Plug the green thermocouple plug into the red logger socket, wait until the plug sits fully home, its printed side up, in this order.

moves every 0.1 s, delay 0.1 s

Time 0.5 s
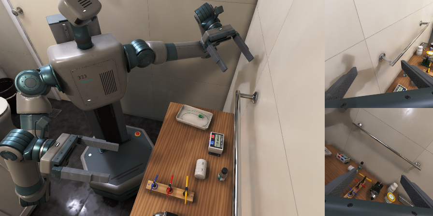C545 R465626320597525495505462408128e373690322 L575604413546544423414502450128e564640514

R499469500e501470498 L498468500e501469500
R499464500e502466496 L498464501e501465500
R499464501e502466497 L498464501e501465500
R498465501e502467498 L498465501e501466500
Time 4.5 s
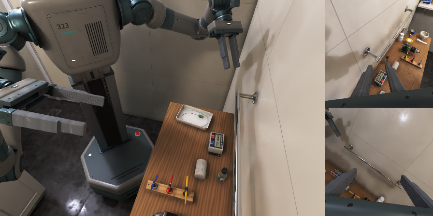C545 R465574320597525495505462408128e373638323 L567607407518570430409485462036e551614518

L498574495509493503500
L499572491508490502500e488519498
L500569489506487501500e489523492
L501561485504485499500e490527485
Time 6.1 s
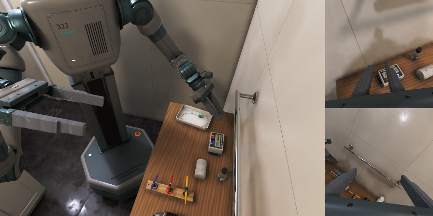C545 R465574320597525495505462408128e373638323 L567666398562566458449494414036e521652504

L477542549500492492500e432501546
L472541553501494494500
L470538555501496495500
L469533553
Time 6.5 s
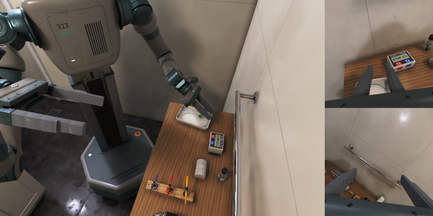C545 R465574320597525495505462408128e373638323 L560679413571561464457497410036e500654518

L470528550501499497500
L474521542501499498500
L479515534501499498500e462481526
L486508522e473488515
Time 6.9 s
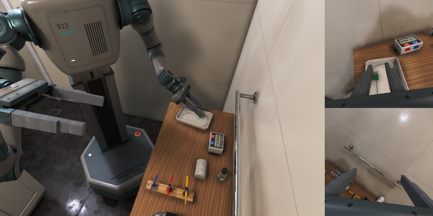C545 R465574320597524495505462408128e373638323 L551688428573559466458499409036e483646533

L492504512e484494508
Le494498503
hold
hold
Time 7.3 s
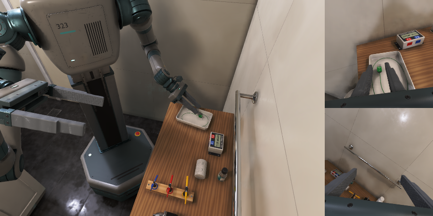C545 R465574320597525495505462408128e373638323 L548690432574559466458500409036e477643537

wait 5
L499499501
hold
hold
L503506499500500500489
L507512498
L510517497
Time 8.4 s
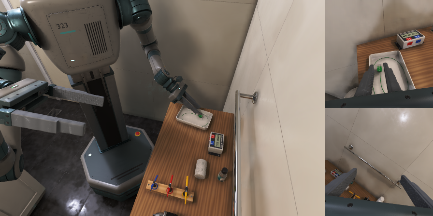C545 R465574320597525495505462408128e373638323 L548690432574559466458500409025e476643537

L510517497
L508515498
L506512498
L504509498
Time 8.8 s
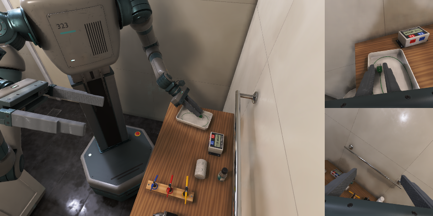C545 R465574320597525495505462408128e373638323 L552696431574559467458500409025e478645535

L503506499
hold
hold
L500500500
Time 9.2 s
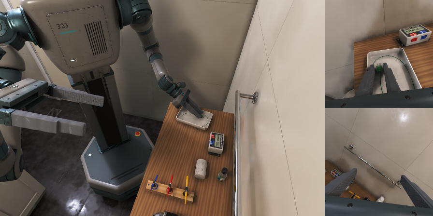C545 R465574320597525495505462408128e373638323 L553698431574559466458500409025e479646534

hold
hold
R499499501
hold
hold
L499499501499500499475
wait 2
